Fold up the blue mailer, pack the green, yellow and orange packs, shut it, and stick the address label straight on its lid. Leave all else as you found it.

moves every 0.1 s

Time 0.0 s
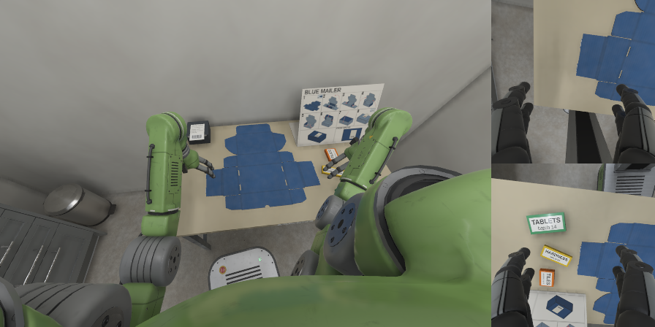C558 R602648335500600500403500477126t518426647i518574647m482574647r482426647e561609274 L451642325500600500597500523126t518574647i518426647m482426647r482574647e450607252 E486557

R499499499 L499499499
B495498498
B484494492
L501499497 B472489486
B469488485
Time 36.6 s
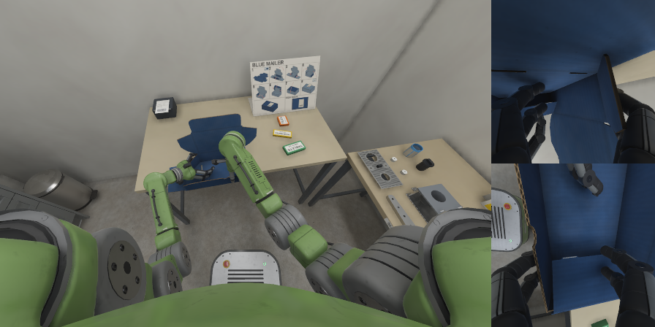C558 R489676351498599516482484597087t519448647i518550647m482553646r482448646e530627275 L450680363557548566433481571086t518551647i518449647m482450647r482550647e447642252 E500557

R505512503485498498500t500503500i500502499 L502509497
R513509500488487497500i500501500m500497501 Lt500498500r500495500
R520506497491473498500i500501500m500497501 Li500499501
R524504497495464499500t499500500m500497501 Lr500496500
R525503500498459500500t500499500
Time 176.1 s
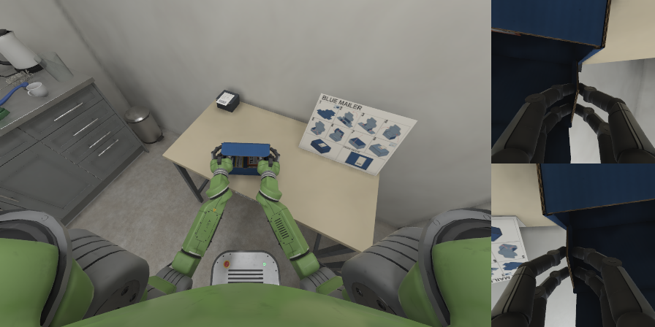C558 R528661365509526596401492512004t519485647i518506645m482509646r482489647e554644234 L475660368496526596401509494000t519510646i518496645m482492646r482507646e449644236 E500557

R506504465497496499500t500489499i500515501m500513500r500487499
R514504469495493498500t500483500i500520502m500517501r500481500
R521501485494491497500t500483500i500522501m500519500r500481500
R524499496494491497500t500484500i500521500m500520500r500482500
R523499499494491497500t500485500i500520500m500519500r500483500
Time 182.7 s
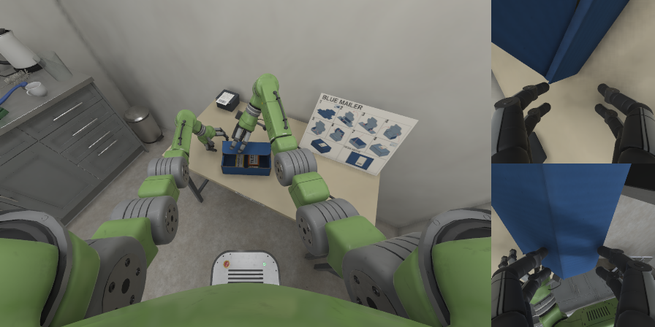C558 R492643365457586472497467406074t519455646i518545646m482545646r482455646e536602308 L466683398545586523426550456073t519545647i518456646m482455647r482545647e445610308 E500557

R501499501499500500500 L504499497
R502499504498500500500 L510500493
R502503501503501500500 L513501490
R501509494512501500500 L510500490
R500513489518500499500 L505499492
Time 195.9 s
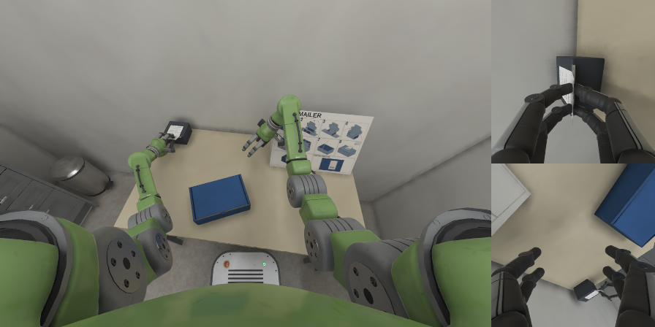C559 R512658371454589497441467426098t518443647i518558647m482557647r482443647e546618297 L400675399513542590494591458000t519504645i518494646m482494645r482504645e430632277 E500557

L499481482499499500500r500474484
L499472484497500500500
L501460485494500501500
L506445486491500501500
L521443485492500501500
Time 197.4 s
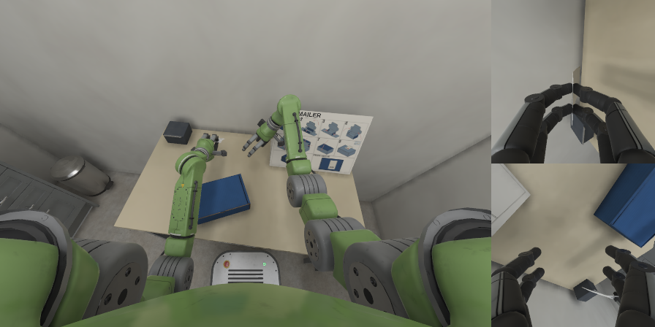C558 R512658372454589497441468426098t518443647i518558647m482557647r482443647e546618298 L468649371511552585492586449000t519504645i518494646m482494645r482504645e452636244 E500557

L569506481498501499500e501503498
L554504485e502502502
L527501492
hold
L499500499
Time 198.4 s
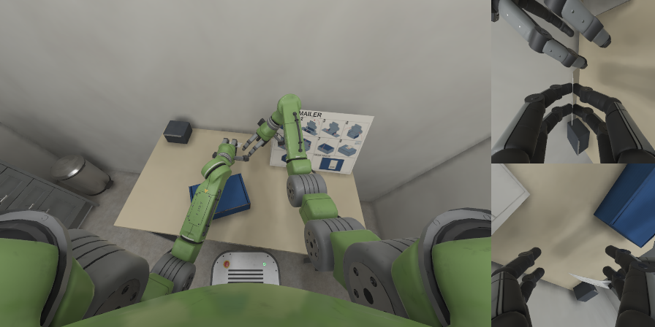C559 R512657371454589497441467426098t518443647i518558647m482557647r482443647e546618297 L486650366512553584493585448000t519504645i518494646m482494645r482504645e452636243 E500557

B476488531
B464481547
B454475559
B448471568
B445469572
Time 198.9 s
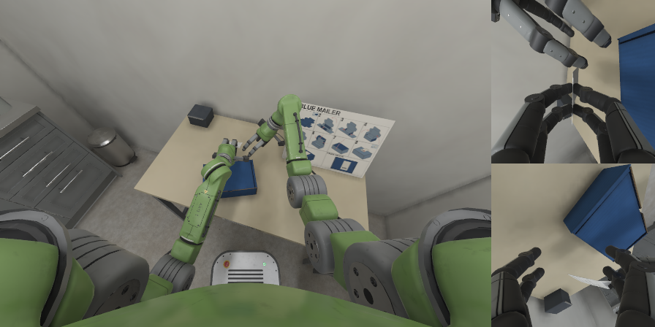C558 R512657371454589497441468426098t518443647i518558647m482557647r482443647e547618297 L486649365512552584493585448000t519504645i518494646m482494645r482504645e453636242 E500557

B446469572
Li500531479m500529481r500476486 B450471567
B457476558
B467482544
B478489529
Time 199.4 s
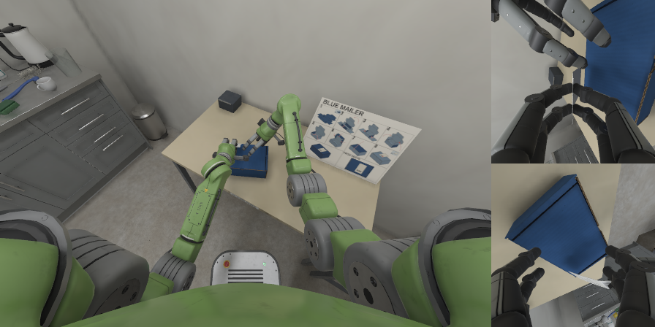C558 R512657373454589498441468426098t518443647i518558647m482557647r482443647e546618301 L486649367512552584492585448000t519504645i518494646m482494645r482505645e451636247 E500557

B491495513
hold
hold
hold
hold
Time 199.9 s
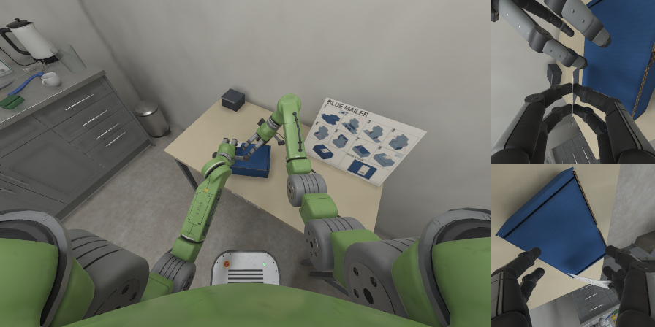C559 R512658371454589497441467426098t518443647i518558647m482557647r482443647e546618297 L486650366512553584493585448000t519504645i518494646m482494645r482505645e453636242 E500557

hold
hold
hold
hold
hold
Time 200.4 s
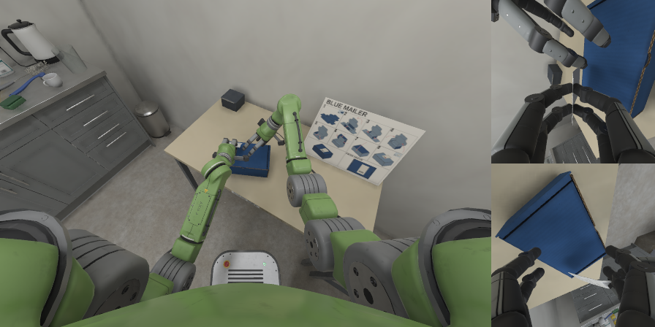C558 R512657372454589497441468426098t518443647i518558647m482557647r482443647e546618298 L486650366512553584493585448000t519504645i518494646m482494645r482505645e452636244 E500557

R512499504496511500500t500505500i500496500m500495500r500505500 L521498494500500501500
R525497508492523499500t500510500i500490500m500489500r500511500 L541497486
R533496509490528499500t500510500i500489500m500488500r500512500 L548503477
R531495510491528500500t500508500i500489500m500489500r500512500 L542511471499500499500
R532497510491528499500i500489500m500488500r500512500 L524510479
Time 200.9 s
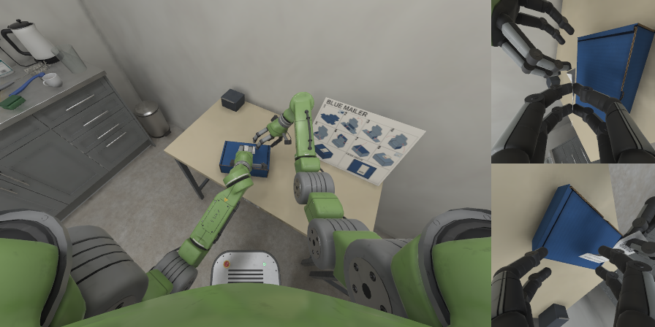C558 R524656376455589502420460456077t518454647i518547647m482544647r482455647e551616299 L502652358511553584492585448000t519504645i518494646m482494645r482505645e453636244 E500557

R529497510491526499500t500504500i500489500m500488500r500512500 L508504492
R517498506494517499500t500505500i500489500m500488500r500512500
R506499502498507499500t500507500i500488500m500488500r500512500
Rt500511500i500488500m500488500r500512500 L499499499
Rt500512500i500487500m500488500r500512500
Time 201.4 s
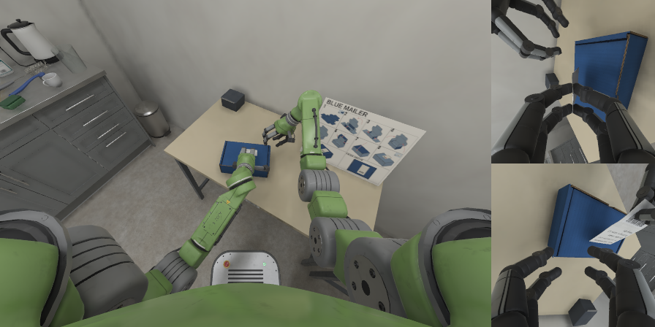C558 R532656379457590506411458481047t518465647i518528647m482525647r482475647e554615299 L505653356511553584493585447000t519504645i518494646m482494645r482505645e453636243 E500557

Rt500513500i500487500m500488500r500512500
Rt500513500i500488500m500494500r500506500
R499499499t500514500i500494500m500495500r500505500 L499500499
R498499499t500504498i500494498m500494498r500506498
Rt500509496i500484494m500484494r500516494
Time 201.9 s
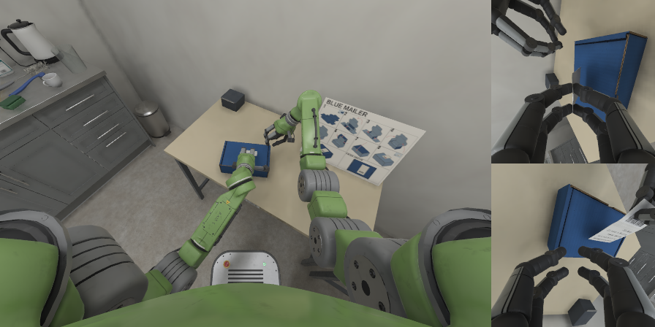C558 R532656379457590506411458481017t518483647i518516647m482515647r482485647e554615300 L505653356511553584493584447000t519504645i518494646m482494645r482505645e452636243 E500557

Rt500503499i500496499m500497499r500503499
Rt500510498i500491497m500492497r500508497
Rt500512496i500487494m500488494r500512494
R497499500t500498501i500504502m500504502r500496502e499493501 L500502504502500500500r500476487e500494501
R492501502t500494503i500510504m500509504r500492504e497493503 L502508514505501499500
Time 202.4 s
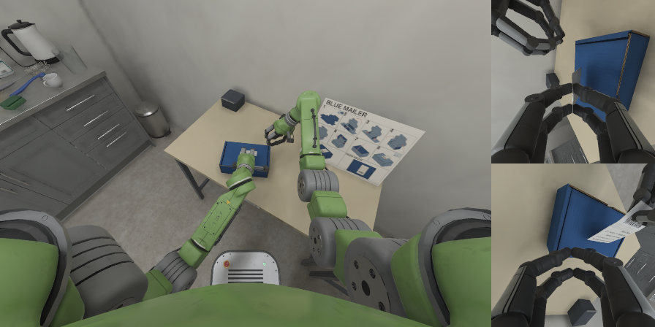C558 R531657379457590506411458481001t518489645i518506644m482508644r482492644e553615300 L505655358511552585493585449000t519504645i518494646m482495645r482505645e452637243 E500557

R487502504r500492503 L503513522508501499500
R486504505m500505501 L503516524509501500500
R486500506m500502500 L503511519507501500500
R486502505 L501509509
R486502504i500501500 L500508500
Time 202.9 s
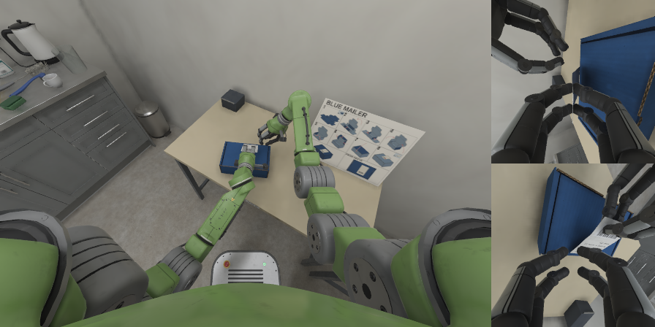C558 R524659382457590505411458481012t518486647i518514647m482514647r482486646e551613301 L506661367513543589492590458000t519504645i518494646m482495645r482505645e455638246 E500557

R486501504 L499508494499500500500
R482504504 L499509493496500500500i501531478m501528482r501476486
R475508504 L499509494493500501500
R471513503 L499510495490500501500
R472516502 L499508497487500502500
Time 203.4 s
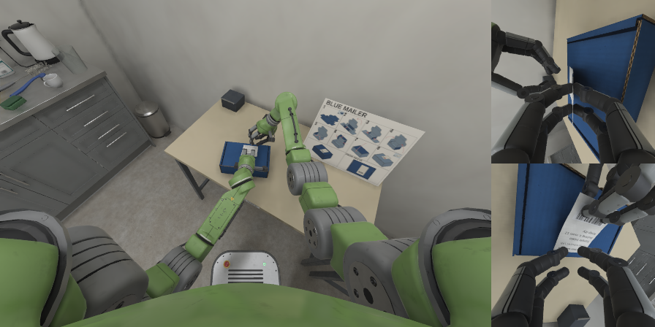C558 R512663385457590505411458481013t518485647i518515647m482515647r482485646e546612304 L506666364512553584491585448000t519504645i518494645m482495645r482505645e455638247 E500557

R478518500 L500507499484500502500
R486517499 L501505501482500502500
R494515499 L500503500485500502500
R498513498 L500500500492500501500
R500510498
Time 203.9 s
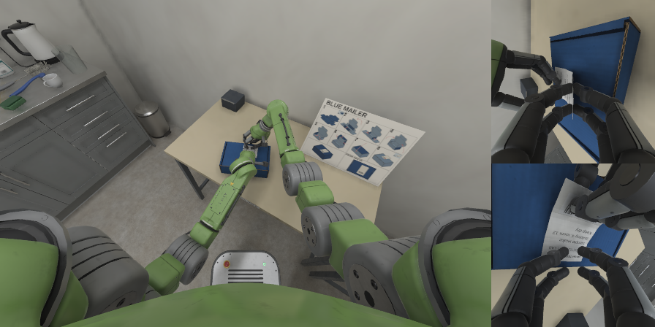C558 R507671385457590505411458481012t518486646i518515647m482515647r482485646e543613305 L506669364510570570489571430000t519504645i518494645m482495645r482505645e459635254 E500557

R500507498
R499507498t500497501 L500499499
Rt500495502
Rt500493503
Rt500492504
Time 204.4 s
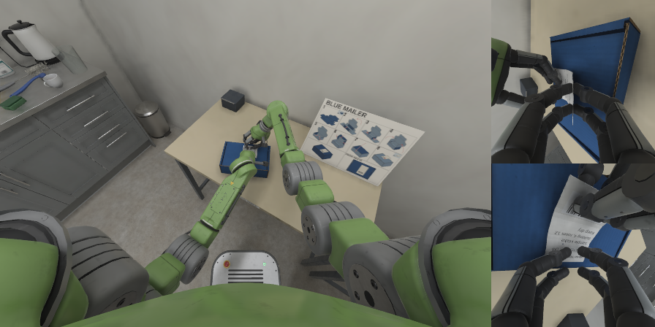C558 R507672386457590506411459481008t519490644i518515647m482515647r482485646e543613306 L506669365510571570489571430000t519504645i518494645m482495645r482505645e459635255 E500557

Rt500491504
Rt500490504 Lt500506502i500495499m500495499r500503502
R499505497t500489504 Lt500508503r500505503
Rt500488505 Lt500511504i500495499m500495499
Rt500488505 Lt500509504i500493501m500493500r500505503
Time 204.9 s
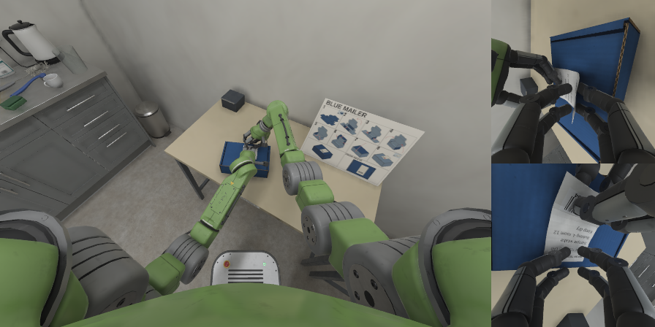C558 R507672386457590506411459481009t519489645i518515647m482515647r482485646e543613306 L506669365510571570489571430007t519513648i518490644m482490644r482510648e460635255 E500557

Rt500487505 Lt500503502i500491502m500491502r500501501
Rt499486505 Lt500496499i500490502m500490502r500496498
Lt501488495i500490502m500490502r500493497
Rt499485505
Rt500484505
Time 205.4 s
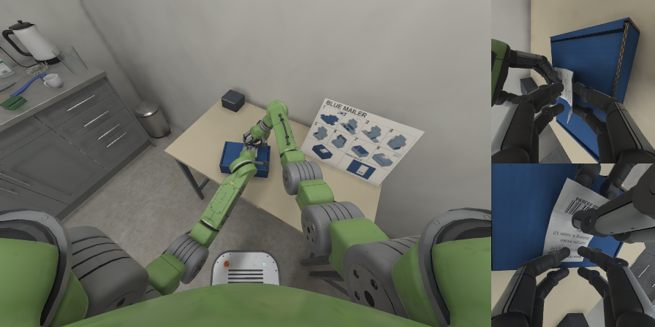C558 R507672386457590506411459481010t518489645i518515647m482515647r482485646e543613306 L506669365510571570489571430012t519506646i518478647m482478646r482505646e460635256 E500557

Lt500501500r500502500
Rt500483505 Lt499505501r500505501
Lt498507502r500507502
Rt499482505 Lt498507502r500506501
Lt499503502r500503501
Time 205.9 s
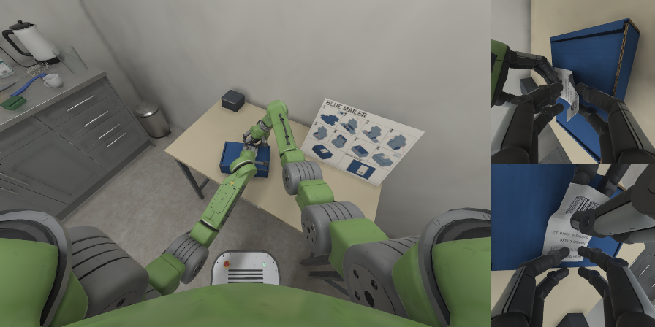C558 R507672386457590506411458481011t518488645i518515647m482515647r482485646e543612306 L506669365510571570489571430019t518512647i518477647m482477646r482512648e460635256 E500557

Rt499482505 Lt500499501r500498500
Rt500481506 L500501501t501494499r500492498
hold
L500500501
hold
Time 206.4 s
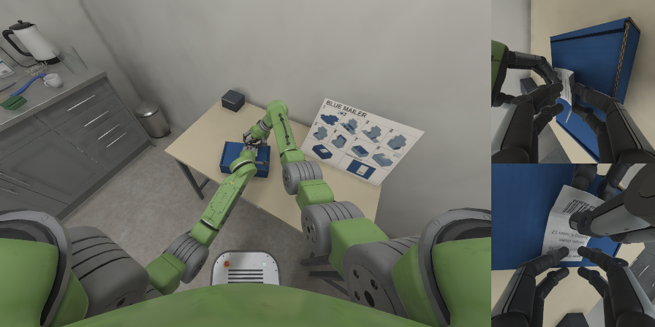C558 R507671386457590506411458481012t519487646i518515647m482515647r482485646e543612306 L506669365510571570489571430013t519506647i518477647m482477646r482506646e460635256 E500557

Rt499482505
Lt500502500r500502500
L500499497t500504500r500503501
L499498495t500505500r500504501
Rt499482504 L499498494r500504501
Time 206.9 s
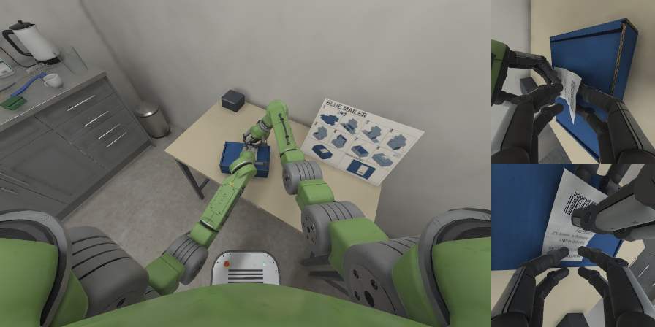C558 R507671386457590506411458481012t519487646i518515647m482515647r482485646e543612306 L506669364510571570489571430017t519510647i518477647m482477646r482508647e459635255 E500557

L499497493t501500499
L499496490t501496498r500500499
L498496488t500496499r500496497
L497497488r500494497
Rt499480506 L498498491t500499501r500492496
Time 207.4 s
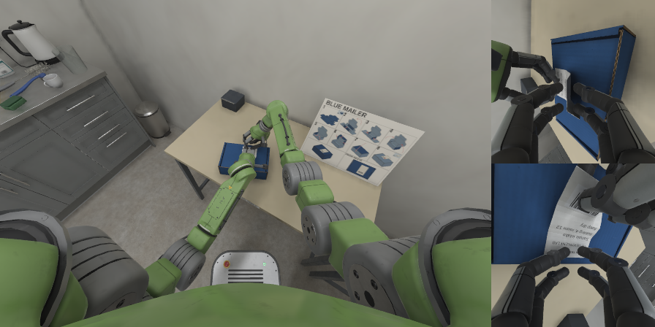C558 R507672386457590505411458481010t519488645i518515647m482515647r482485646e543613306 L505668360511570570489571430015t519507646i518477647m482477646r482508647e458635252 E500557

Lt500500501r500491496
Rt499480506 L499498498r500493496
Lr500496497
R500500500500500500500 L500500500500500500500r500501499
Lr500505500
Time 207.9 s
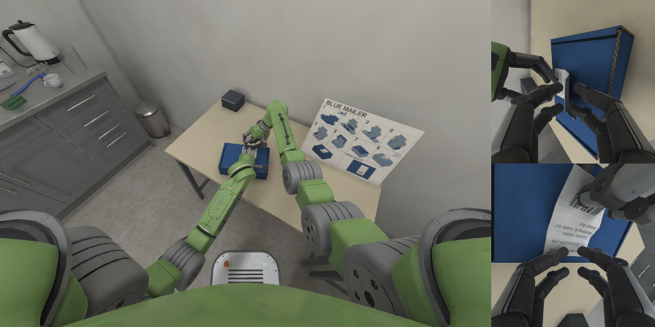C558 R507671386457590505411458482015t518483647i518515647m482515647r482485646e543612306 L505668360511571570489571430015t519507647i518477647m482477646r482502644e457635252 E500557

Li500499500r500506502
Lt500501500m500499500
Rt499486504 Lt499501500
Rt499487503 Lr500501501
R502506498t499488503 L500500499
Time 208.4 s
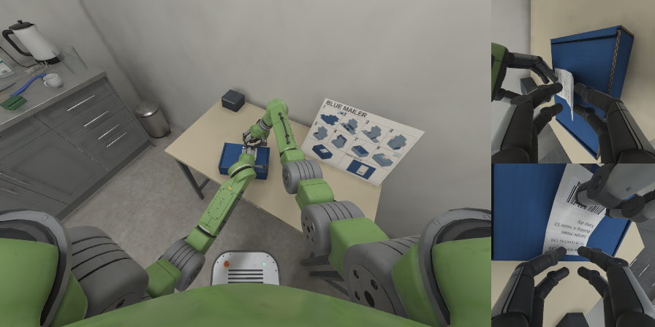C558 R507670386457590505411458482016t518483647i518515647m482515647r482485646e543612306 L505668360511570570489571430016t518508647i518476647m482476646r482508646e458635252 E500557

R503511497501500500500t499489503 L501498496
R504515496t500489503 L501497493500499501500
R503514495501500500500t500488504 L500497491
Rt500486505 L499499489
L498499486
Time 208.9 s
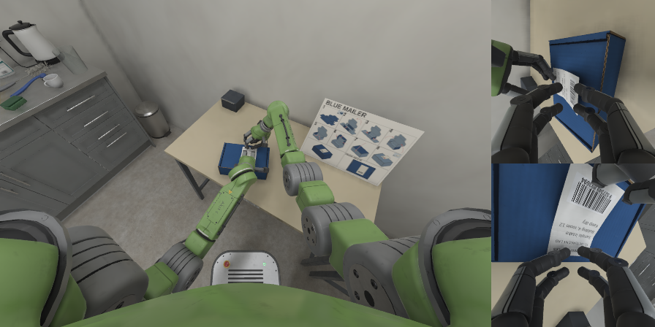C558 R508672386457590507411459481009t517489645i518515647m482515647r482485646e543613306 L505667356510571570489571430017t518508647i518476647m482476646r482508647e456635249 E500557

Rt501484506 L491498486
Rt501483506 L472494494
Rt501482506 L455492504
L449489512
Rt501481506 L450489517
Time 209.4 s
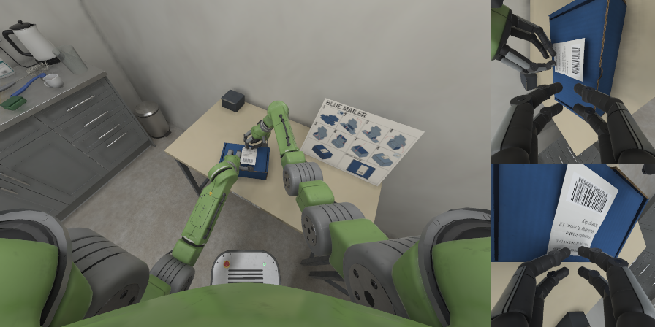C558 R508672386457590507411459481010t518489645i518515647m482515647r482485646e543613306 L487663356510571570489571430017t518508647i518476647m482476646r482508647e452635243 E500557

Rt502481506 L452488522
L453487525
Rt502481506 L454487527
Rt501480506 L460489524
L476493514
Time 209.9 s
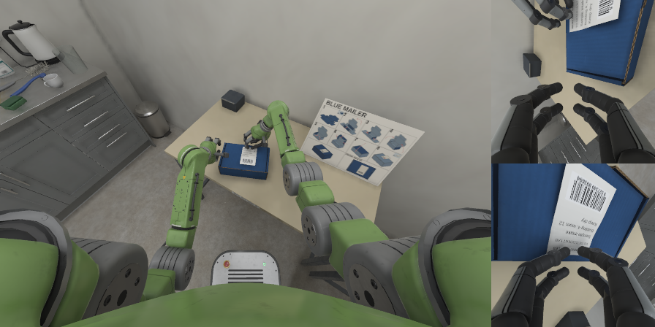C558 R508672386457590507411459481010t519489645i518515647m482515647r482485646e543613306 L466657368510571570489571430017t518508647i518476647m482476646r482508647e452633250 E500557

hold
Rt501479506
L501500499
hold
hold
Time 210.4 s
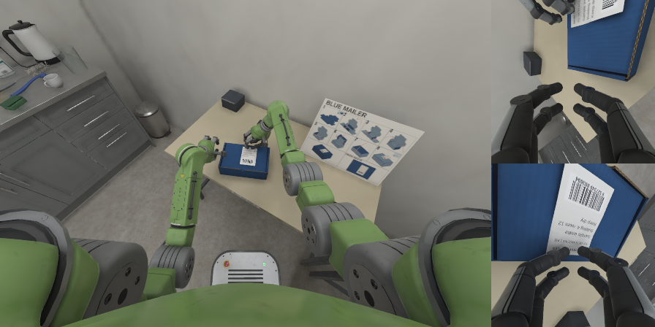C558 R508672387457590507411459481011t519488645i518515647m482515647r482485646e543613306 L464656369510571570489571430017t518508647i518476647m482476646r482508647e452633251 E500557

L501501500
Rt501479506
L501500500
hold
hold
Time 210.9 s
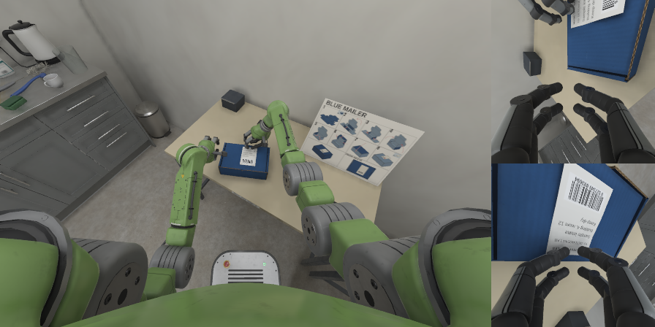C558 R508671387457590507411459481011t519488645i518515647m482515647r482485646e543613306 L464657369510571570489571430017t518508647i518476647m482476646r482508647e452633251 E500557

R498499490499501500500 L497499501t500504500i500506500m500506501r500506500
R496487484498503500500t501478505 L493498503t500512500i500504499m500504500r500512500
R494481474495509501500 L491497503t500517500i500497500m500498500r500517500
R494482466493516502500t500493501 L492496501t500519500i500489500m500489500r500519500
R494491461492518502500t499512498 L492496500t500518500i500484500m500484500r500519500
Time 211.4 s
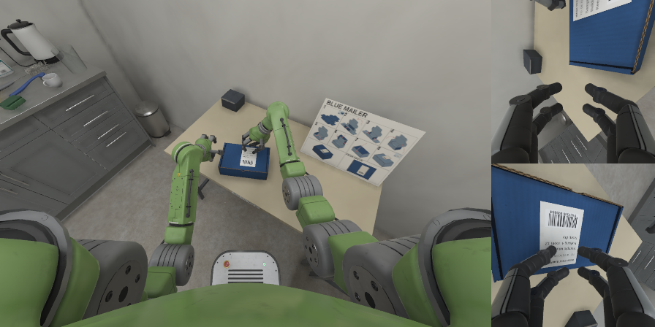C558 R505665374457590507410457499031t519468651i518515647m482515647r482485646e543618296 L461656369510571570489571430040t518528647i518473647m482473647r482527647e452633251 E500557

R494504462492516502500t499517497 L492496501t500517500i500482500m500482500r500519500
R495516474493512501500t499515496 L492497502t500517500i500482500m500481500r500519500
R498523488495509501500 L491498504t500518500i500481500m500481500r500519500
R500522497497505501500t500503499 L491498504
R501518499 L492498503
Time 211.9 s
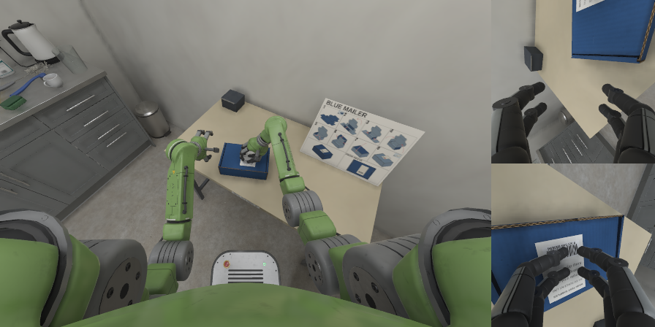C558 R503673367457590507412456518011t518488645i518515647m482515647r482488645e543625286 L456654372510571570489571430090t518553647i518448647m482448647r482552647e451632253 E500557

R501511499 L492497502
Rt500496502 L492498502
R499509498t500494503r500493503 L495499502
Rt500493503r500492504
Rt500491504r500490505 L499500501
Rt500490504r500489505
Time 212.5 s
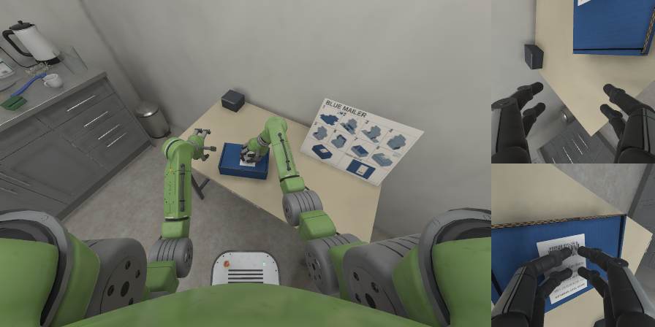C558 R504673368457590507412456518008t518490644i518515647m482515647r482491644e543625288 L453654373510571570489571430092t518554647i518446647m482446647r482554647e451632256 E500557

Rt500489504r500488505
R499509498t500489504r500488505
Rt500488505r500487505
Rr500486505 L499500501
Rt500488504r500486505
Rt500487504r500485505
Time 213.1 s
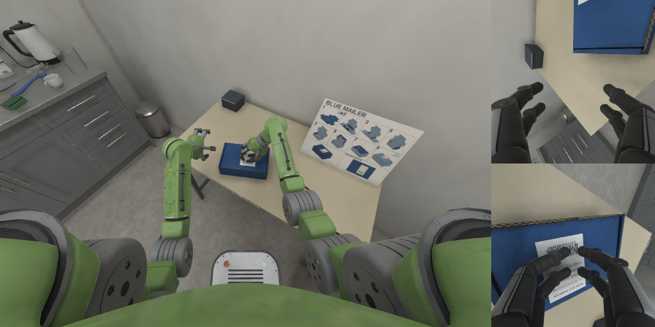C558 R503673368456590508412456518011t518488646i518515647m482515647r482488646e543625288 L453654373510571570489571430092t518554647i518446647m482446647r482554647e451632256 E500557

hold
Rt500487504r500484505
R500505497499498499500t500481504i500505500m500505500r500479504
R501493497501496499500t500473503i500510500m500511500r500471503
R509480495502494499500t500467501i500515500m500515500r500464501
R523467493503493500500t500465497i500518500m500518500r500462497
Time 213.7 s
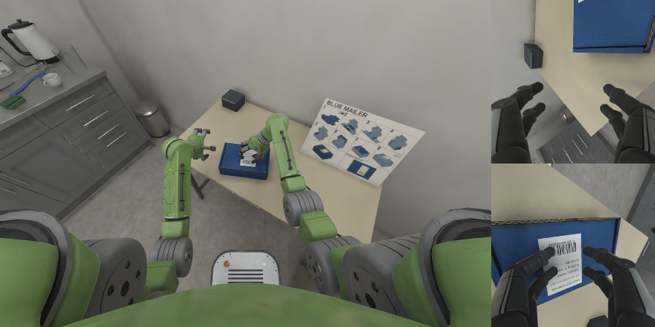C558 R505669366457590507411457513042t518465649i518523647m482523647r482466649e544624286 L453654373510571570489571430092t518554647i518446647m482446647r482554647e451632255 E500557

R537463491504492500500i500519500m500518500r500476496
R548471489504492500500t500494499i500519500m500519500r500493498
R554481489503491500500t500499501i500519500m500519500r500499500
R556486489503491499500i500514499m500514500
R556488490503491499500
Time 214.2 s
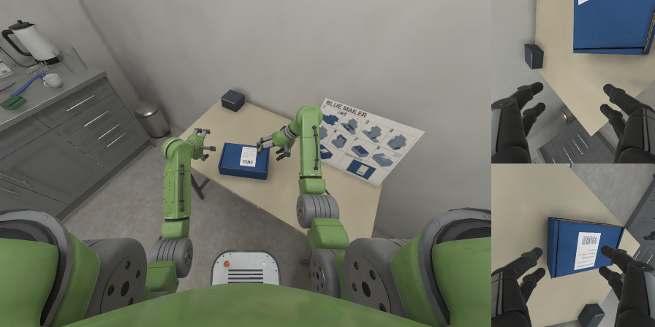C558 R530656361456590507410457496090t518445647i518552647m482552647r482445646e552621283 L453654373510571570489571430092t518554647i518446647m482446647r482554647e451632255 E500557

R555488490504492499500e520496497
R556488489504492499500e520496498
R556489488504492499500e520490499 Le500500501
R544490490503493499500
R522495494
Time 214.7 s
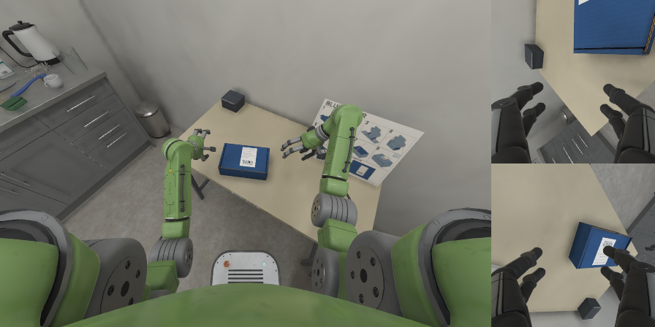C558 R556651356456590507411458482093t518445647i518554646m482553647r482445646e561619281 L453654373510571570489571430092t518554647i518446647m482446647r482554647e450633255 E500557

R505499498
hold
hold
hold
hold
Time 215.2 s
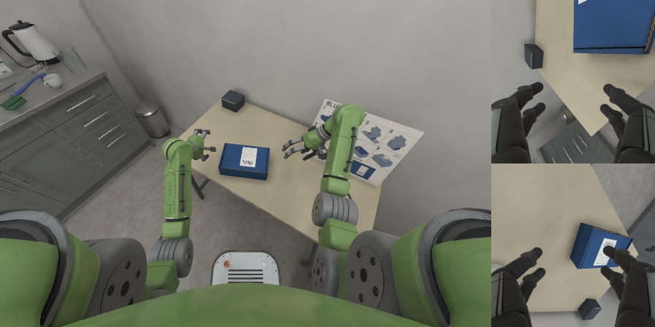C558 R556651356457590507411458482093t518445647i518554646m482553647r482445646e562618281 L453654373510571570489571430092t518554647i518446647m482446647r482554647e451633255 E500557

hold
hold
hold
hold
hold
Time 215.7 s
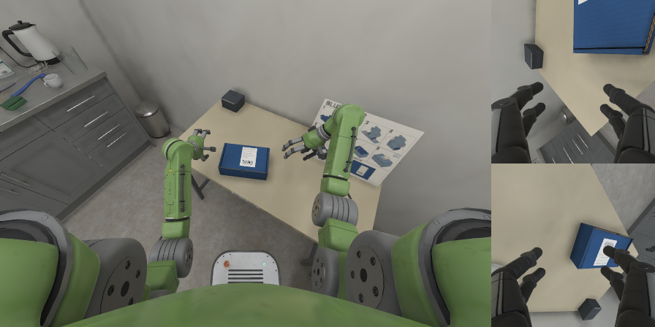C558 R556651356457590507411458482093t518445647i518554646m482553647r482445646e562618281 L453654373509571570489571430092t518554647i518446647m482446647r482554647e451633255 E500557

hold
hold
hold
hold
hold
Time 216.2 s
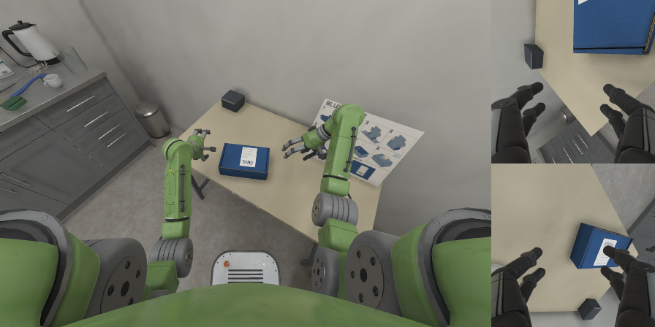C558 R556651356457590507411458482093t518445647i518554646m482553647r482445646e562618281 L453654373509571570489571430092t518554647i518446647m482446647r482554647e451633255 E500557

done
